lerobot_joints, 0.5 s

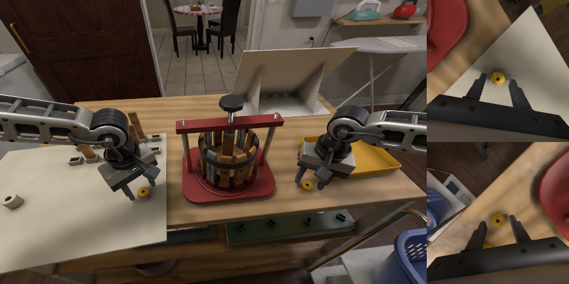R joints 89 51 -108 103 -96 72 -110, 432 -235 31, 1 0 -100, 28 96 0, 50. L joints 101 55 -123 121 -97 66 116, 361 225 41, 0 0 -100, -77 64 0, 50. Torso joints 478. Base. Head 5 44. Camera 122 8 465, 71 7 -70, 10 -100 0
{"right_j1.pos": 88.5, "right_j2.pos": 51.2, "right_j3.pos": -107.6, "right_j4.pos": 103.4, "right_j5.pos": -95.7, "right_j6.pos": 71.8, "right_j7.pos": -110.3, "right_grip.pos": 45, "left_j1.pos": 101.2, "left_j2.pos": 54.9, "left_j3.pos": -122.9, "left_j4.pos": 121.1, "left_j5.pos": -97.2, "left_j6.pos": 66.4, "left_j7.pos": 115.9, "left_grip.pos": 45, "t1.pos": 478.2, "forward.pos": 0.0, "left.pos": 0.0, "turn_left.pos": 0.0, "pan.pos": 5.5, "tilt.pos": 44.1}

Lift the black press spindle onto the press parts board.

{"right_j1.pos": 92.7, "right_j2.pos": 52.7, "right_j3.pos": -104.9, "right_j4.pos": 105.5, "right_j5.pos": -92.0, "right_j6.pos": 77.2, "right_j7.pos": -110.6, "right_grip.pos": 45, "left_j1.pos": 111.0, "left_j2.pos": 53.1, "left_j3.pos": -113.5, "left_j4.pos": 121.4, "left_j5.pos": -82.6, "left_j6.pos": 78.0, "left_j7.pos": 107.3, "left_grip.pos": 45, "t1.pos": 478.2, "forward.pos": 0.0, "left.pos": 0.0, "turn_left.pos": 0.0, "pan.pos": 5.6, "tilt.pos": 44.1}
